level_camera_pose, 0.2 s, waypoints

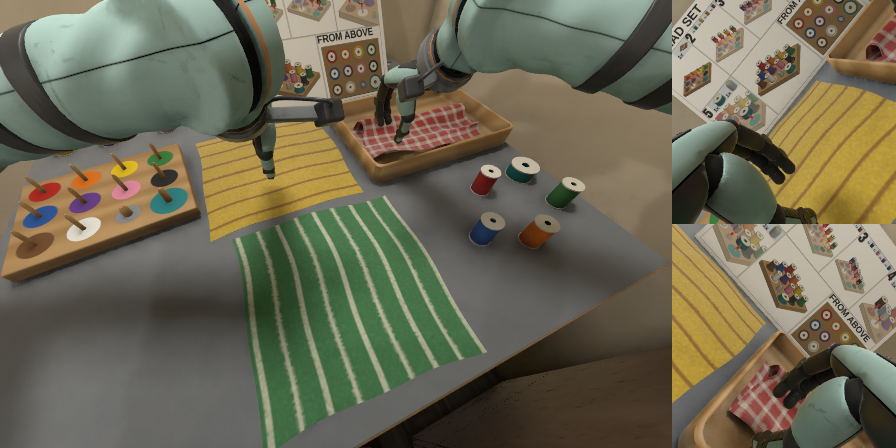R 87 233 365, -2 100 6, -40 -6 92, 32, tips 12 17 105, 18 62 105, 3 62 105. L -95 232 286, -1 100 7, 28 8 -96, 33, tips 13 -17 104, 18 -62 105, 4 -62 105. Base. Head 0 28. Camera 314, 0 80 60, 100 0 0
R522558341498600506460494592032t500500500i500500500m500500500 L476558321499600507528508404033t500500500i500500500m500500500 B500500500 E500500

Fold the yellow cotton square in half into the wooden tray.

R515562337499600504460496592033i500500501m500500501 L470562317499600504529504404032i500500501
